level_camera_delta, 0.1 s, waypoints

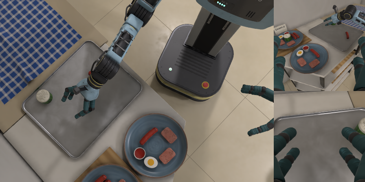R -238 995 169, -63 57 -53, -64 0 77, 67, tips 19 -42 131, 19 41 131, -19 42 131, -19 -42 131. L 337 766 118, -97 25 -5, -4 5 100, 112, tips 19 66 131, 19 -66 131, -19 -66 131, -19 66 131. Base. Camera 1104, 0 97 22, 100 0 0

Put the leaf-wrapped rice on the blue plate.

R410498536504496496499t500500500i500500500m500501499r500501500 L500500500500501500500 B500500500
